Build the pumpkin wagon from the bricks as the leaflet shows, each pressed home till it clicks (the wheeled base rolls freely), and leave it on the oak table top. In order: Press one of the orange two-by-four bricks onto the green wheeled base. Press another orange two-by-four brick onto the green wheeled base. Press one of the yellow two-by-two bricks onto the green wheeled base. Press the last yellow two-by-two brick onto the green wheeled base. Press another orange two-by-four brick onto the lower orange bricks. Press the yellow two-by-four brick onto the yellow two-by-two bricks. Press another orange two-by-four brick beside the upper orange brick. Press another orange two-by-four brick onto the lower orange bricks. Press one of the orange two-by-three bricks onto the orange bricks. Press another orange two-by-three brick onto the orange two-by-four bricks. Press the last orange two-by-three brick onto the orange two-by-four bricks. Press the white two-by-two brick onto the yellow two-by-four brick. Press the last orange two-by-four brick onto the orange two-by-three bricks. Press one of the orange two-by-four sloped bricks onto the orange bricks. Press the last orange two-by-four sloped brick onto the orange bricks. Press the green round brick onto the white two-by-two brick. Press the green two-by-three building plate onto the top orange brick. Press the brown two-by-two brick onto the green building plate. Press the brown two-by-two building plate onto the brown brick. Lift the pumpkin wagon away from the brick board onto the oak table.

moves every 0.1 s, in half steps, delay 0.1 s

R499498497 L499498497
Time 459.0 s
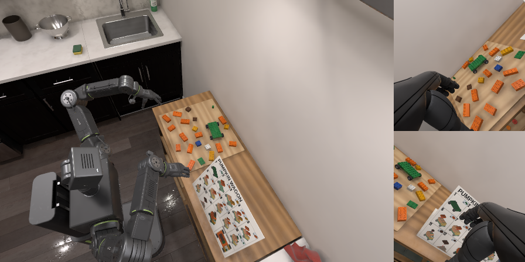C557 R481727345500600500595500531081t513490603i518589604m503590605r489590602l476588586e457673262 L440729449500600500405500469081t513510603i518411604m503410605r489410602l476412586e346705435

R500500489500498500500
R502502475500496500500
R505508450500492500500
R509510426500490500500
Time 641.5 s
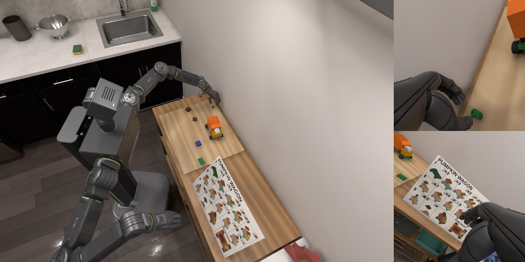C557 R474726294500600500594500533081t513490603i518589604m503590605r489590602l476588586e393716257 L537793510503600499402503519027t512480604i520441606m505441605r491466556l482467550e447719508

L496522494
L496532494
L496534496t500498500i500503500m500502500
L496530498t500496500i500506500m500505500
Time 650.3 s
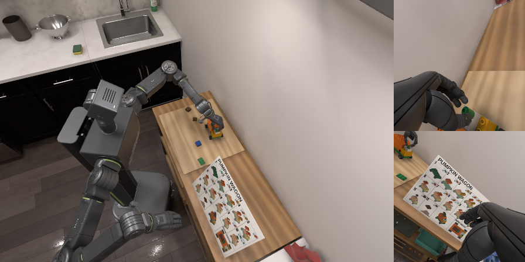C557 R474726294500600500594500533081t513490603i518589604m503590605r489590602l476588586e393717257 L537774441504600497403505524020t512478604i521446605m506444605r491466549l481466544e461709499

Lr500501505l500501503
hold
Lr500501502l500500501
Lr500500502l501500501
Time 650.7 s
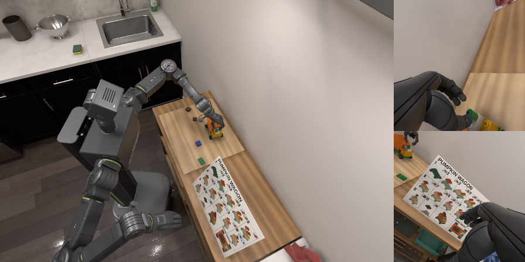C557 R474726294500600500594500533081t513490603i518589604m503590605r489590602l476588586e393717257 L537772441504600496403505524022t512478604i520444605m506443605r491467555l482467548e461708499

hold
Lt500501501i500498501m500501500
Lt500508502i499490502m499506497l500500501
Lt500519502i497479502m499518481
Lt500527499i495473498m499519467l500500501
Lt501525497i496477496m501512465
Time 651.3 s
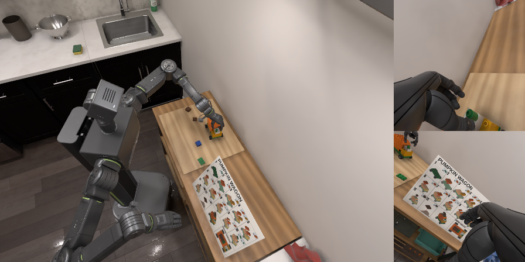C557 R474726294500600500594500533081t513490603i518589604m503590605r489590602l476588586e393717257 L537772440504600496403505524040t512494606i517424608m504460588r491466555l482467549e461708499

Li496487496m502504475
Lt500508498m500500489l500500501
Li498495498m500501495
Lm500500498
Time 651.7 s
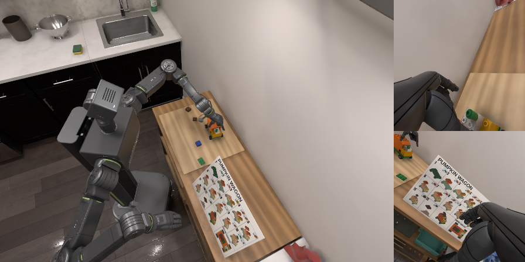C557 R474726294500600500594500533081t513490603i518589604m503590605r489590602l476588586e393717257 L537772440504600496403505524059t512511603i513414605m505464563r491466555l482467550e461708499

hold
L496500496500496500500t500491500i499506499
L490504486500492500500t501487496i500512492
L479510468500484500500t500484490
L471518449500474500500t500487487i500511487
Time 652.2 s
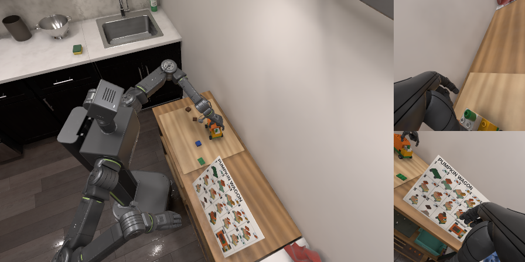C557 R474726294500600500594500533081t513490603i518589604m503590605r489590602l476588586e393717257 L536773438504600497402505520041t513498600i513426599m505463562r491466555l482467550e462708498

L461524431502464500500t500491492i500506495
L456530419502458500500t500497500l501500499
L450536411502454500500t500501500i500500498l501500500
L448542407502452500500t500500499i500498500e578522412
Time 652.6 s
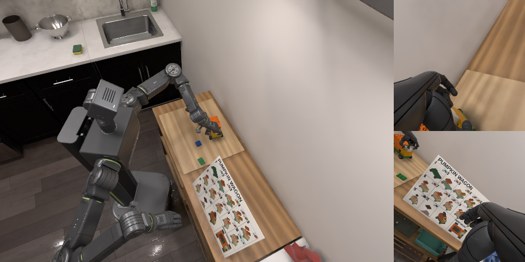C557 R474726294500600500594500533081t513490603i518589604m503590605r489590602l476588586e393717257 L529778426504600499400504498031t513491594i513431594m505463562r491466555l482467550e471711491

L448548407500450500500t500496497i501503499m500500499r500500499l500500499e582508394
L448552407500450500500t500491498i501508499m500500497r500500497l500500498e583492370
L450556409502452502500t500498498i500503498m500500501r501500500l500500501e579478348
L450556411502454502500t500497499i500504498m500500501r500500501l500500501e567466333
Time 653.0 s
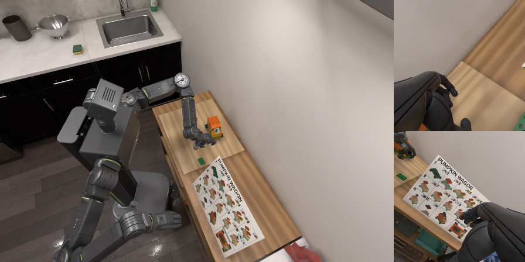C557 R474726294500600500594500533081t513490603i518589604m503590605r489590602l476588586e393717257 L521787410504600500405504469023t513485591i513436592m505463560r492466554l482467549e485711470

L458548425502460500500t500503499i500497499e549468339
L467538443502468500500t500502500i500498500e529478367
L477524464500478500500e514488414
L486514482
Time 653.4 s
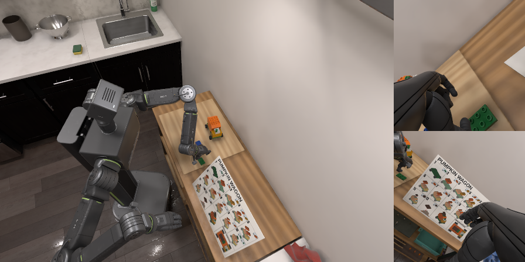C557 R474726294500600500594500533081t513490603i518589604m503590605r489590602l476588586e393717257 L515795398503600502413504450026t513487591i513434591m505463562r492466555l482467550e491707447

hold
hold
hold
hold
L496514502e502504490
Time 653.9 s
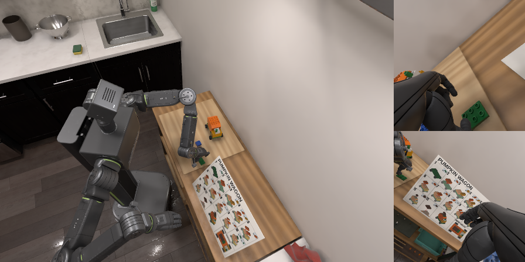C557 R474726294500600500594500533081t513490603i518589604m503590605r489590602l476588586e393717257 L514795398503600502414504449027t513488591i513434591m505463562r491466555l482467550e491707445

L496532504e502510482
L496546504
L496552502
L498542502
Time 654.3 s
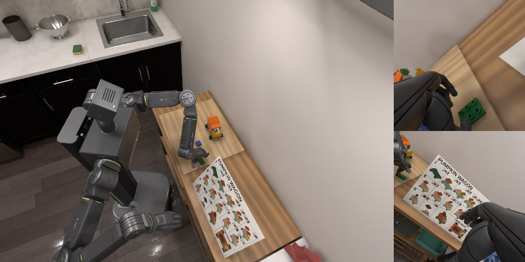C557 R474726294500600500594500533081t513490603i518589604m503590605r489590602l476588586e393717257 L514801398503600502414503449027t513488591i513434591m505463562r491466555l482467550e492710442

L496534502
L498524502
L498518502
L498512502
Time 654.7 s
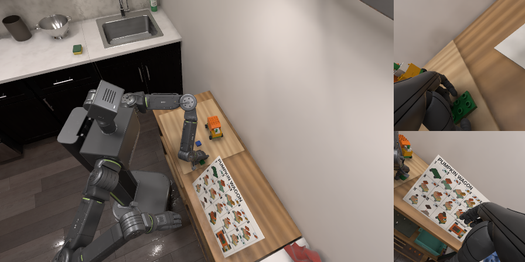C557 R474726294500600500594500533081t513490603i518589604m503590605r489590602l476588586e393717257 L514806398503600502414503449027t513488591i513434591m505463562r491466555l482467550e492714441

hold
Lt501498500i500503500
Lt501496500i500505500
hold
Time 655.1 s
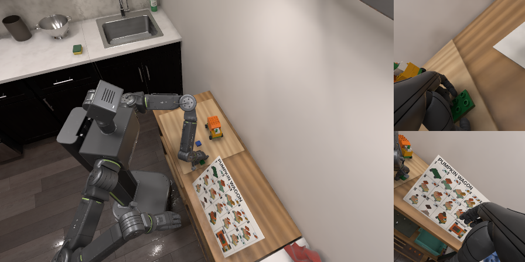C557 R474726294500600500594500533081t513490603i518589604m503590605r489590602l476588586e393717257 L513807397503600501414503449025t513486590i513435591m505463562r491466555l482467550e492714441

Li501505500
Li501505500
Li501505500
Lt500502501i500505500
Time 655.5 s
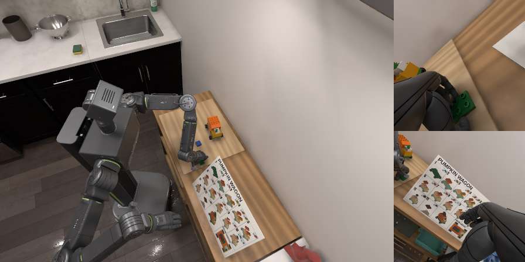C557 R474726294500600500594500533081t513490603i518589604m503590605r489590602l476588586e394717257 L513807397503600501414503449020t513485590i514441591m505463562r491466555l482467550e492714441

L500506504i500505500
Lt500497500i500503499
Lt501491499i501506497m500500497r500500498l500500498
Lt502487497i502509495l501500498
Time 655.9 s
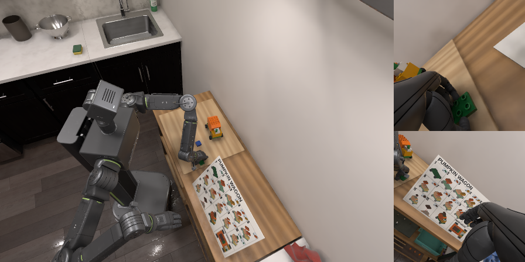C557 R474726294500600500594500533081t513490603i518589604m503590605r489590602l476588586e393717257 L514807398503600501414503449018t513485590i514444591m505463562r491466555l482467550e492714442

Lr500500497
Lt501488497i502512495m500500497l501500498
Lr500500498
Lt501489497m500500497r500500498l500500498
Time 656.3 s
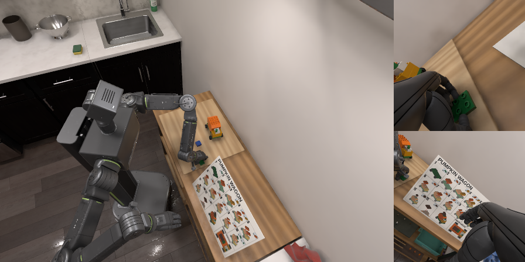C557 R474726294500600500594500533081t513490603i518589604m503590605r489590602l476588586e394717257 L513807397503600501414503449017t513482590i515442591m505463558r492466552l483467548e492714441

hold
Lm500500497r500500498l500500498
L500500504
L500490504m500500498r500500498l500499498
L500468506
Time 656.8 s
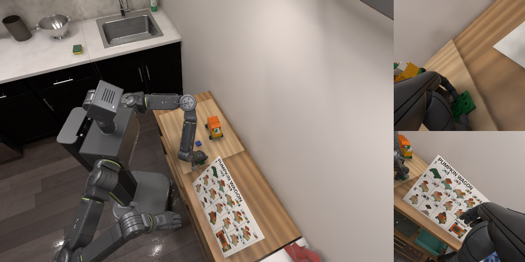C557 R474726294500600500594500533081t513490603i518589604m503590605r489590602l476588586e394717257 L513807398503600501414503449016t514482590i514442591m505463554r492467550l482467545e492714442

L500442508m500499498r500499498e496444504
L507424526500502500500e492420518
L517420556498506500500e483412550
L528424583498510502500i502513495r500499499l500499499e474430595
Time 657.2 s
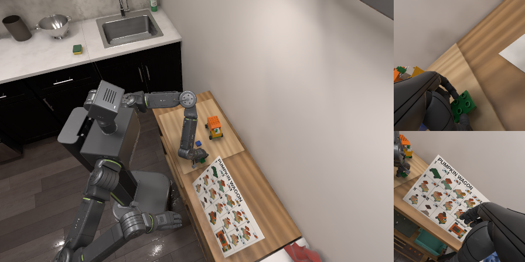C557 R474726294500600500594500533081t513490603i518589604m503590605r489590602l476588586e393717257 L514798400503600501414503449017t514482591i514442591m505462552r492466548l482466544e491703446

L534432601496512502500
L536436609496514502500
L536440609494514502500e441480637
L536442609496514502500t500489496r500499500e431510645
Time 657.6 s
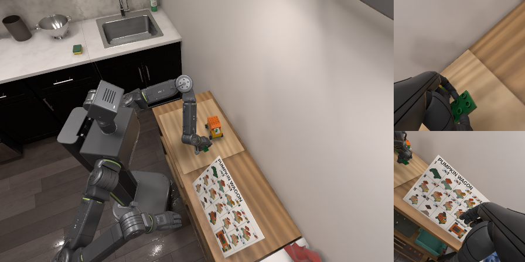C557 R474726294500600500594500533081t513490603i518589604m503590605r489590602l476588586e393718257 L521786416502600499410501456017t514482591i514442592m505462552r492465547l482465543e483694467

L536446611496514502500e419532648
L538454617496516500500e413548634
L540464619496516500500e410558618
L540474619496516500500e416552594
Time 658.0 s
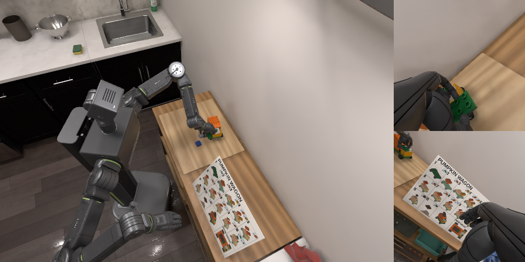C557 R474726294500600500594500533081t513490603i518589604m503590605r489590602l476588586e393718257 L527777435500600496407499464017t514482591i514442592m505462552r492464547l482465543e469701491

L538486615496514502500e429538567
L534498599496512500500e443534549
L523508572498508500500e467530529
L513514544498506500500
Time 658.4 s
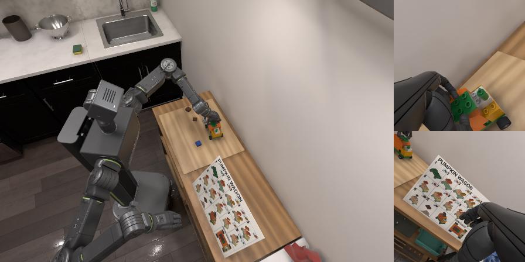C557 R474726294500600500594500533081t513490603i518589604m503590605r489590602l476588586e393718257 L534775453499600493404497472017t514482591i514442592m505462552r492464547l482465543e459708501

hold
hold
hold
Lt499489495
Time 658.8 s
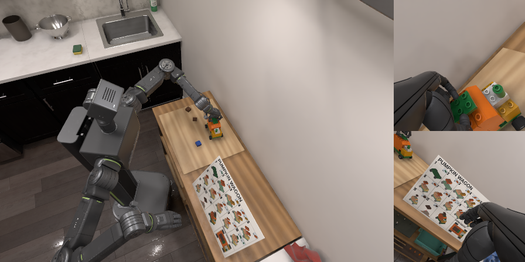C557 R474726294500600500594500533081t513490603i518589604m503590605r489590602l476588586e393717257 L535777457499600493404497474017t514482591i514442592m505462552r492464547l482465543e458709502

hold
hold
L500502500500500498500
L500506502
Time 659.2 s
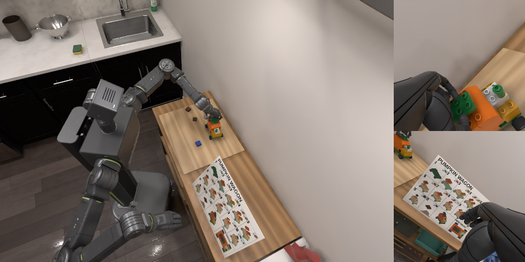C557 R474726294500600500594500533081t513490603i518589604m503590605r489590602l476588586e393717257 L535777457499600493404497474017t513481591i514442592m505462552r492464547l482465543e458709502

L500510502
L498512502
hold
L498504500
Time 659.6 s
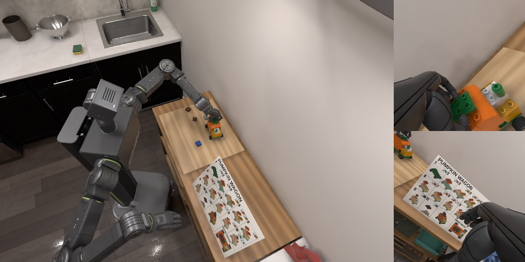C557 R474726294500600500594500533081t513490603i518589604m503590605r489590602l476588586e393717257 L535778457500600493404498474017t513481591i514442592m505462552r492464547l482465543e458710501

L498504500498500500500
hold
hold
hold
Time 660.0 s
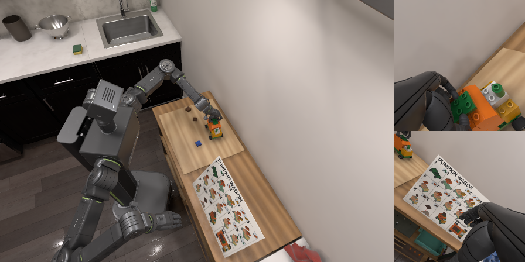C557 R474726294500600500594500533081t513490603i518589604m503590605r489590602l476588586e393717257 L535778457500600492404498474017t513481591i514442592m505462552r492464547l482465543e458710501

L498500502t500494498i501507498
L498498500500500500500t500499500i500501500
Lt500501500i500499500
L498494500t500502500i500498500
L498482500t500503500i500498500
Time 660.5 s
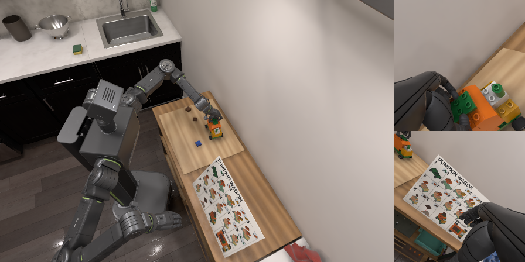C557 R474726294500600500594500533081t513490603i518589604m503590605r489590602l476588586e393717257 L535778457500600492404498474018t513482591i514441592m505462552r492464547l482465543e458710501

L498466500t500501500i500501500
L498454500t499505500i499494500m500501502r500500501l500500501
L494452500t499509502i499489501m500501505
L480466494504500500500t499514507i499484507m500501507r500502505l500502504
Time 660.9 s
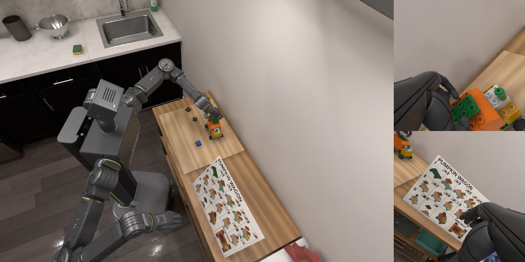C557 R474726294500600500594500533081t513490603i518589604m503590605r489590602l476588586e393717257 L535773457500600492404498474023t513486591i514438592m505463553r492464548l482465543e457708502

L462482491508498500500t500513510i499486510m500501506r500501503l500501503
L448494485512498500500t501507507m500500505r500501503l501502505
L446496485514498500500i500497503r500500502
L462498489t500501501
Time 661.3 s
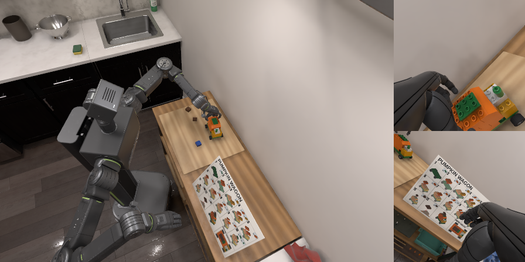C557 R474726294500600500594500533081t513490603i518589604m503590605r489590602l476588586e393717257 L529770455500600497404499473044t513499601i512421602m505464561r492466551l482467548e454708504

Lm500500501r500500502
L492500500l500500501
Lr500500502
hold
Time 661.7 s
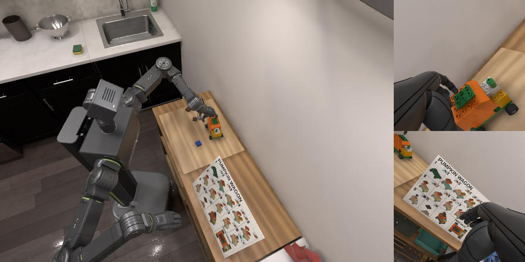C557 R474726294500600500594500533081t513490603i518589604m503590605r489590602l476588586e393717257 L526770454500600500404500473045t513500601i512422602m505464562r492466554l482467550e454708504

hold
Li500499501m500500501
Lt500502501i502497502m499499510
Lt500506502i505493503m499488529
Lt502508502m499469539
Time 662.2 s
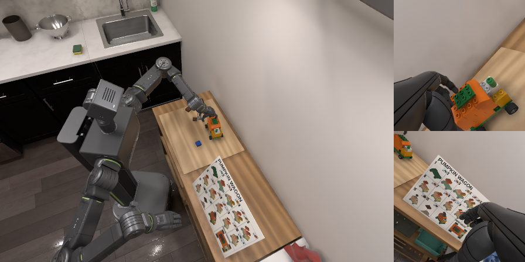C557 R474726294500600500594500533081t513490603i518589604m503590605r489590602l476588586e393717257 L526770454500600500404500473049t512502602i514418604m505463573r492466555l482467550e454708504

Lt502507501i505495501m501451533
Lt500504500i504497500m501461516
Lt499503500i503497500m501476503
Li501498500m500489499
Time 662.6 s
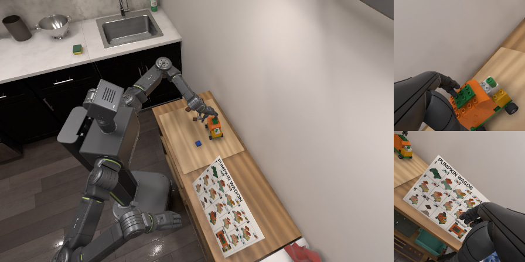C557 R474726294500600500594500533081t513490603i518589604m503590605r489590602l476588586e393717257 L526770454500600500404500473081t513509603i520411604m505417605r492466555l482467550e454708504

hold
Lm500496500
L498500500t500497501i500502501m500504500
L498502500t500492501i500507501m500506500
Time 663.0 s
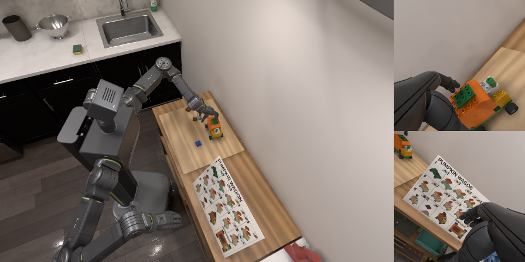C557 R474726294500600500594500533081t513490603i518589604m503590605r489590602l476588586e393717257 L526770454500600500404500473081t513510603i520411604m505411605r492466555l482467550e454708504

L498504500t500490501i500507501e504492496
L498506500t500493500i500505500m500505500e504492496
L498508500t500496500i500499499m500505500e504498498
L498508502i500497498
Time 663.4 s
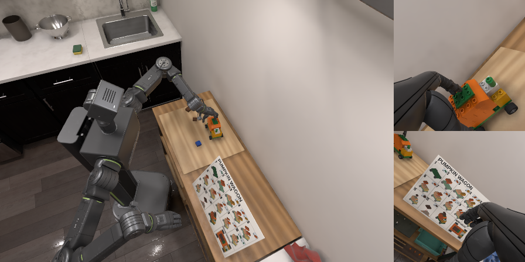C557 R474726294500600500594500533081t513490603i518589604m503590605r489590602l476588586e393718257 L526771454500600500404500473068t513501604i519421607m505419605r492466555l482467550e454708504

L498508502i500496498
L498508502
L498508500i501496498
L498510500t500497500i501493498m500501500
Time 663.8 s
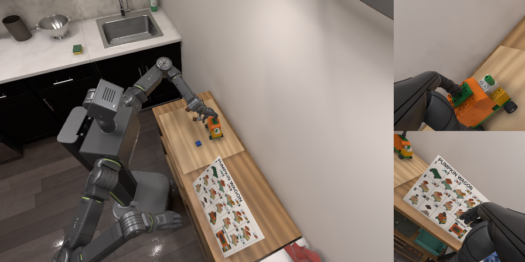C557 R474726294500600500594500533081t513490603i518589604m503590605r489590602l476588586e393717257 L526772454500600500404500473067t513500605i519421607m505421605r492466555l482467550e455708504

L498514500t500490500i500497499m500505500r500500499l500500499
L498518502t500501500i500497498m501500500r500500501l500499500
L498524502t500503500i500499499m500499500
L498526504i500499499l500500501
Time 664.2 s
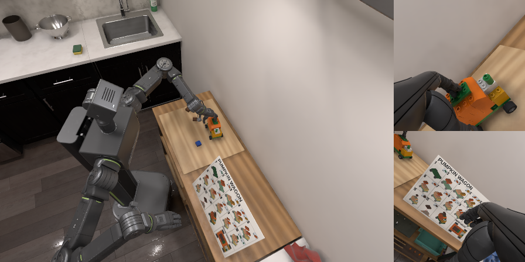C557 R474726294500600500594500533081t513490603i518589604m503590605r489590602l476588586e393717257 L526774454501600500404501473065t513498605i519418606m505422605r492466555l482467550e455709503

L498530504i501499499
L500530506i501500499
Li501500499
Lt500493501i501500500m500504501r500500499l500500499
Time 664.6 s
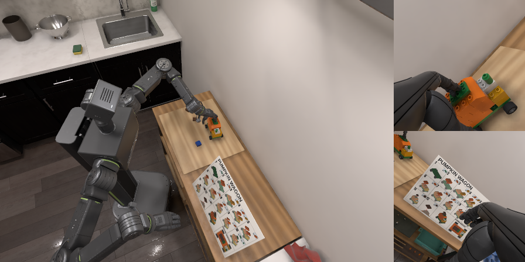C557 R473726293500600500594500533081t513490603i518589604m503590605r489590602l476588586e393717257 L526774454504600501404504473068t513500605i519417606m505421605r492466556l482467551e455710503

Lt500492500m500505500r500500498l500500498
Lt500492500r500500497l501500498
Lt500494500i501500500m500504501l501500498
L498516504498500506500t500507500i500503499m500498502r500500502l500500501
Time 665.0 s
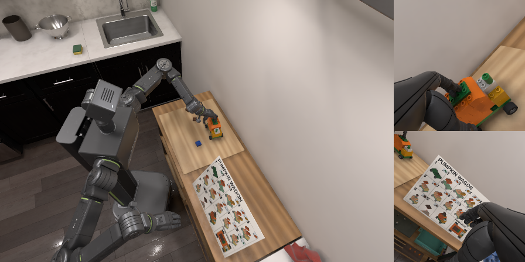C557 R473726294500600500594500533081t513490603i518589604m503590605r489590602l476588586e393717257 L526775454504600501404504473058t513492605i520419607m505423604r492466553l482467548e455710503

L496508502500500502500i501501497r500500502
L498502500500500500500
L498500500i501502497m500498502
L498494500i500503498
